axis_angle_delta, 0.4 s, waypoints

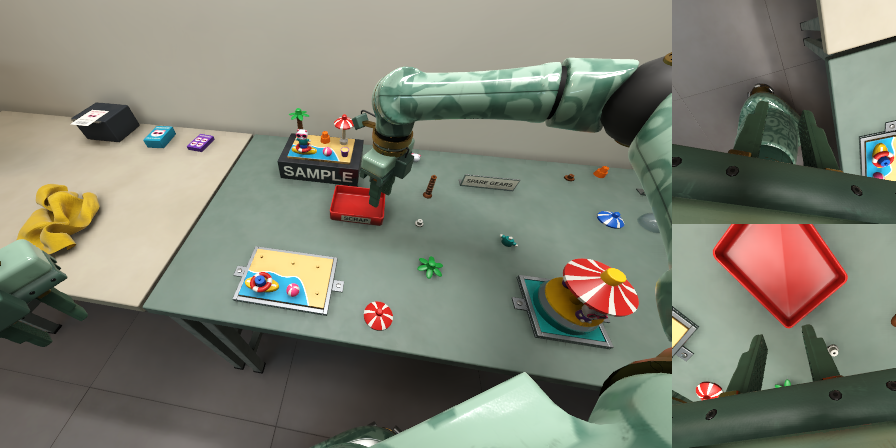R 536 -259 97, 1 1 -100, 51 -86 0, 38. L 427 286 132, -1 -1 -100, 53 -85 0, 33. Base. Head -20 50. Camera 178 -26 496, 60 -22 -77, -34 -94 0

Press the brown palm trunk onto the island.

right position: 4.4 -16.0 0.6; rotation: -0.01 0.01 -1.00 20.7
left position: 0.0 0.0 0.0; rotation: 0.99 0.08 -0.06 0.1
base: 0.0 0.0 0.0
